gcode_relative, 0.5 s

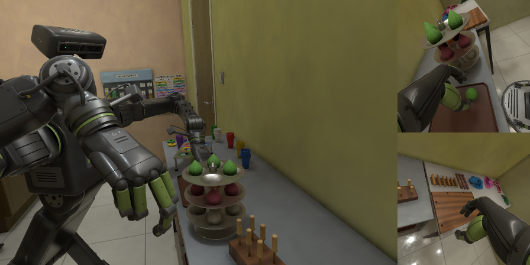R 421 -362 271, 0 1 -100, 94 -34 0, 43, tips 15 17 125, 24 76 125, 6 76 125, -10 40 66, -22 39 59. L 363 141 79, -16 -14 -98, -65 76 0, 50, tips 15 -14 124, 24 -79 125, 7 -79 126, -9 -40 66, -21 -39 60. Base. Camera 582 -655 479, -23 94 -25, 97 23 -7

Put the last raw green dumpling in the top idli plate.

T1 G91 G1 X0.0 Y0.0 Z0.0 A0.0 B0.0 C0.0 S43.6
T2 G91 G1 X0.1 Y-0.1 Z-18.4 A-0.2 B-0.2 C-0.2 S50.3
